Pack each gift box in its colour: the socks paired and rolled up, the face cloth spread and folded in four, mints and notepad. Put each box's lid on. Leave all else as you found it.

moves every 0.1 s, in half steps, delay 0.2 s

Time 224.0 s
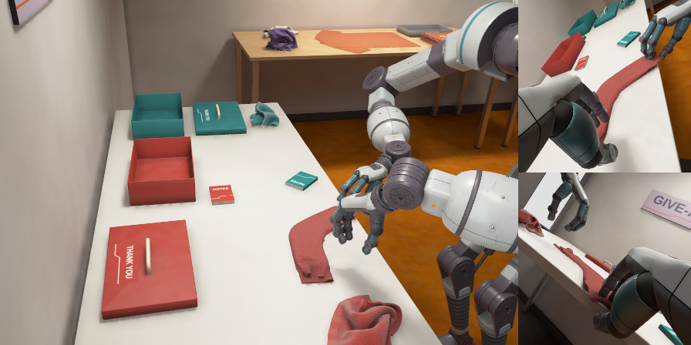C528 R576692566450578462438437453027t521534653i530581654m506583654e626642712 L565671489500600501563500422041t522473653i529411655m506411654e683623423

R498502500t499498501i500502501
Rt500499500
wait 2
R502502502
R505502506
R507502505
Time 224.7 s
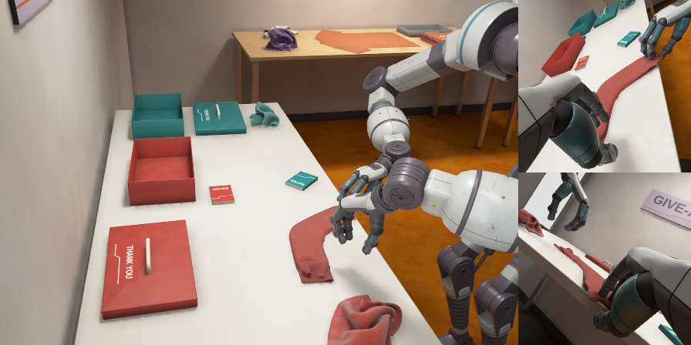C528 R576692566450578462438437453027t521534653i530582655m506582654e626642712 L565671489500600501563500422041t522473653i529411655m506411654e683623423

R507500505m500499500
R507500505i500499499
R507500505502500498500
R507500505
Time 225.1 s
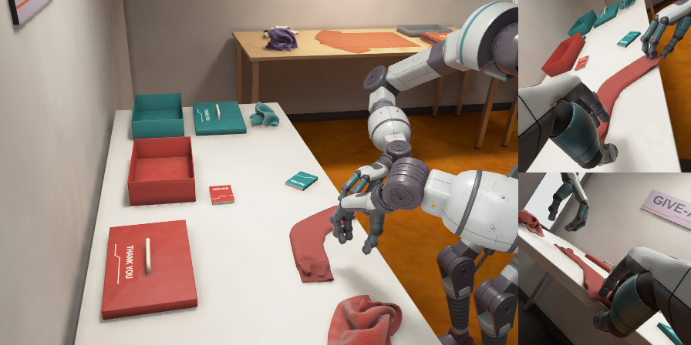C528 R577692567450578462438437453028t521534653i530583655m506583655e627641713 L565671489500600501563500422041t522473653i529411655m506411654e683623423

R507500505m500498500
R507500505i500499500
R506500503t500499500i500501500m500499499
R504498502i500501500
